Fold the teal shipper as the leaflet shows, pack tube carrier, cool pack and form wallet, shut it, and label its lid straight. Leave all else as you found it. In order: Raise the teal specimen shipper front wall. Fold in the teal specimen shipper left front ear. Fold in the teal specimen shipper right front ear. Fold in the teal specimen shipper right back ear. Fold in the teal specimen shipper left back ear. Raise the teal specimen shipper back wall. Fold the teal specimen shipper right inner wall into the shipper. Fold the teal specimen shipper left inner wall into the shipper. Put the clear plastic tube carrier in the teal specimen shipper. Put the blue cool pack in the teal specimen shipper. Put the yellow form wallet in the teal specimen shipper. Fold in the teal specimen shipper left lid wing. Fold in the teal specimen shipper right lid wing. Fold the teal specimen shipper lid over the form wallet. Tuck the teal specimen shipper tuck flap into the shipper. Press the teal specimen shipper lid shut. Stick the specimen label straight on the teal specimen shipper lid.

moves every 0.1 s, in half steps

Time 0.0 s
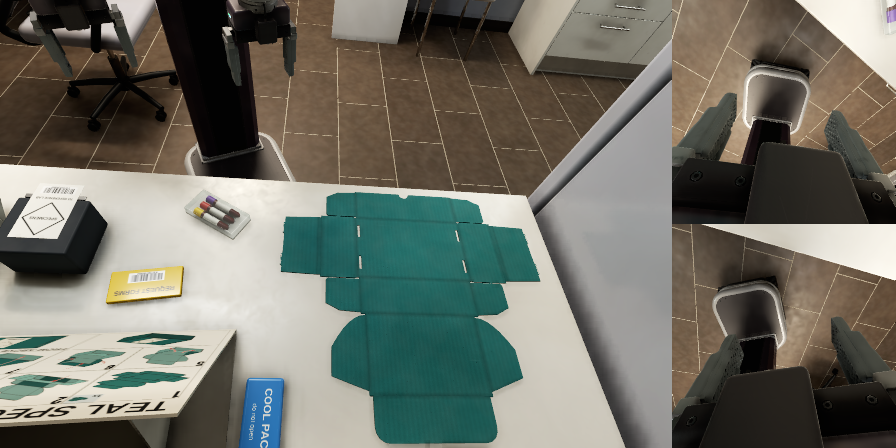C555 R407603397500600500410500457094e401483427 L477607407500600501410501457094e478494450

R502498502 L502498502
R520510482496500498500 L532510499496500498500
R552530447490500495460 L581528492490500495460
R572542425486500495460 L614538486485500494460
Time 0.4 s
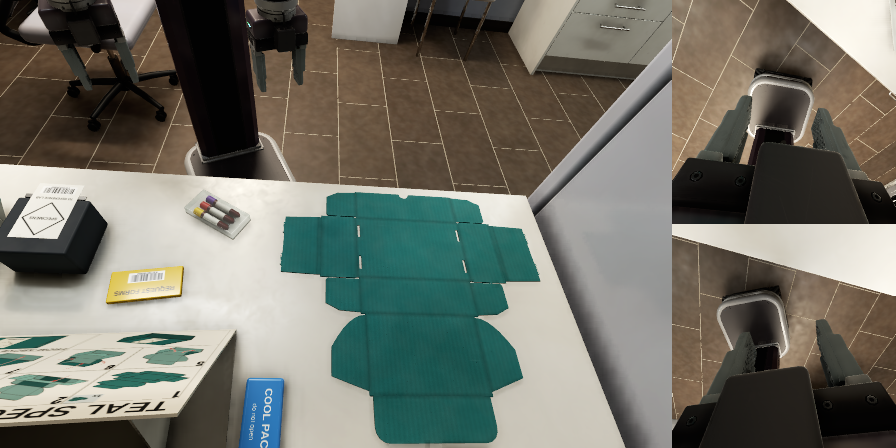C555 R414608390502600496410500457054e404486422 L489611405502600496410500457054e483496448

R579546420485500494460 L624540483485500492460
R579544420483500492460 L624540487485500492460
R577542422483500490475 L622536489483500492475
R575542421483500492500 L620536488483500490500
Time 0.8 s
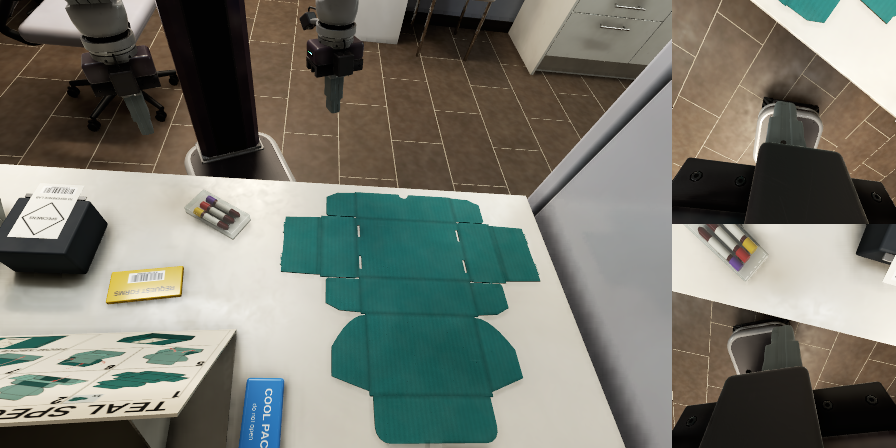C555 R429617374506599487410500457000e414497411 L512619402506599486409499457000e498503446

R577544422483500492500 L620538486483500490500
R579544420483500490500 L624538485483498490500
R579542420483500492500 L624538487485498490500
R556530442486500495500 L591526493489500493500
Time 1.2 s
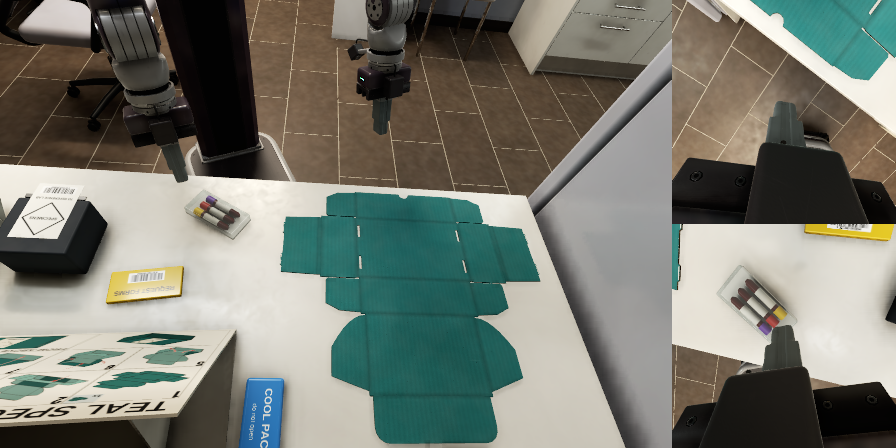C555 R448629355511596475410499457000e423512403 L541629398511596474410499457000e513513446

R525512476492500495500 L540508498
hold
hold
hold
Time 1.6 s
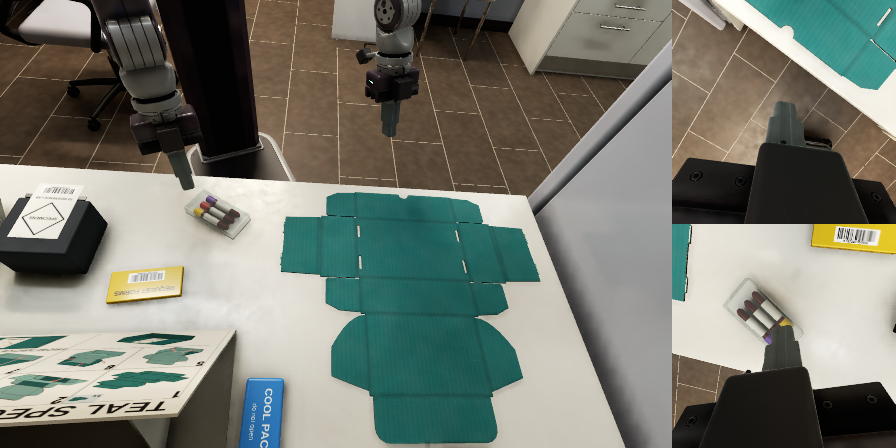C555 R449629354513595473409500458000e425515402 L543629398513595473410500457000e516515446

hold
hold
B502504497
B506512493
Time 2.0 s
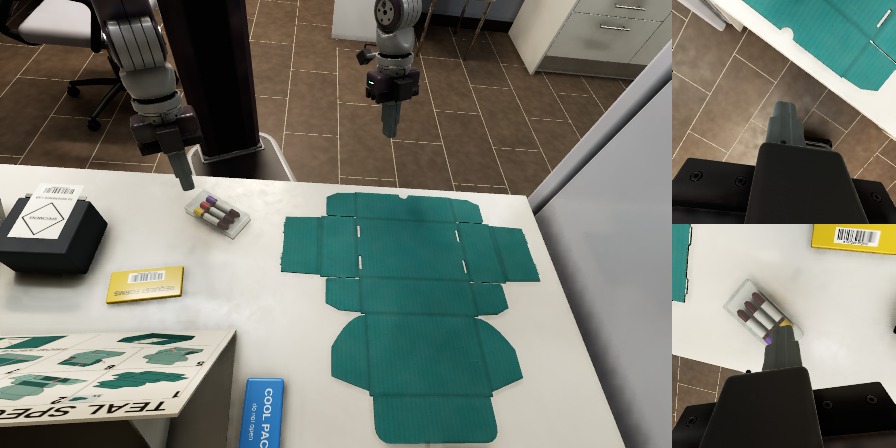C555 R449629353513595473409500458000e425515402 L544629397513595473409500458000e517515446

L502500502 B510520489
B514526485
L506502503 B517533481
B520540477
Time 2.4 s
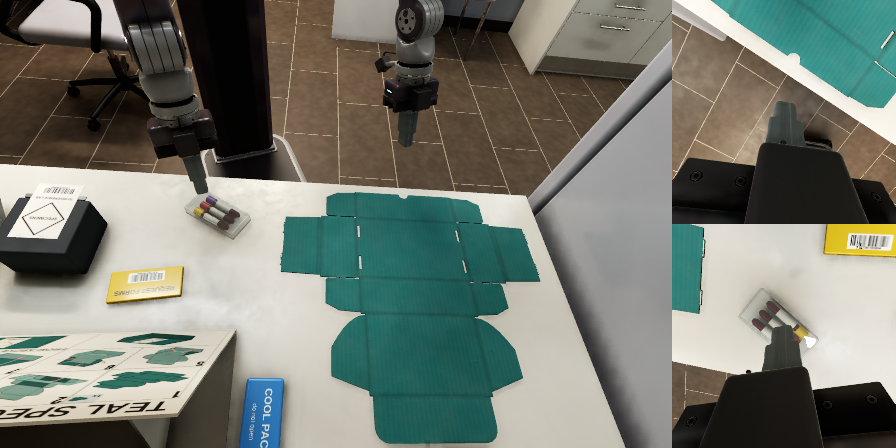C555 R456629352512595472408500462000e434515402 L552629392512595472408500462000e527516442

B524545474
B527549471
B528553469
B530556467
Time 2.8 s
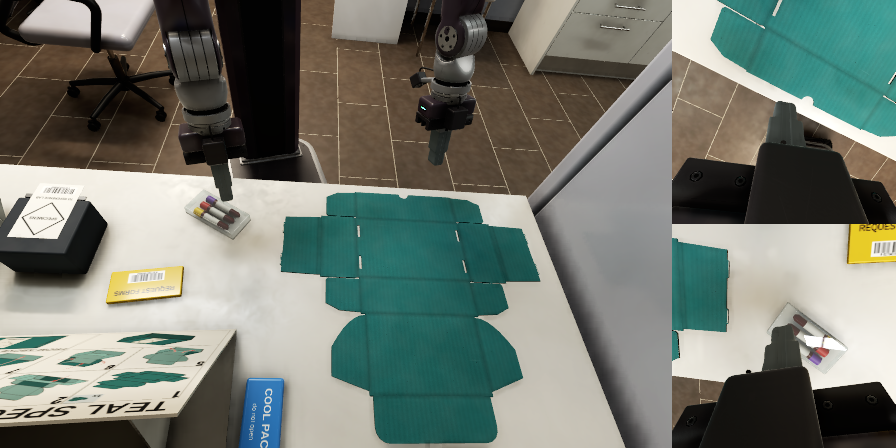C555 R469629348509595471404500471000e449515401 L568630378509595471404500471000e546516432

B532559466
B532561465
B532561465
B532560465
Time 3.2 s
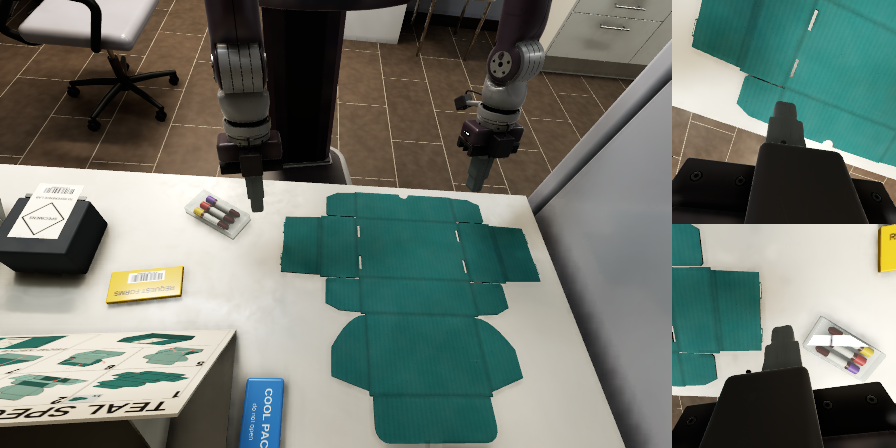C555 R483629343505595470402500482000e469515397 L585629362505595470402500482000e568516418

B532558465
B530556467
B528553469
B526549472
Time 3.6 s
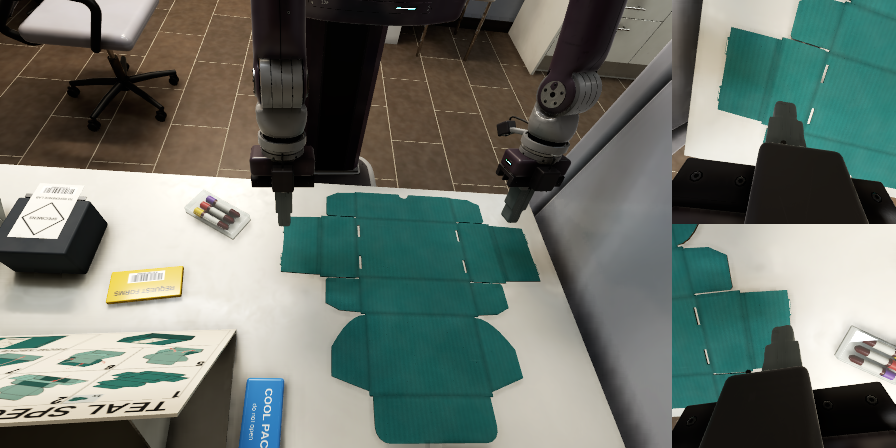C555 R495629336502595470400500492000e487515392 L599630345502595470400500492000e588515402

B523544474
B520538478
B517532481
B513525485
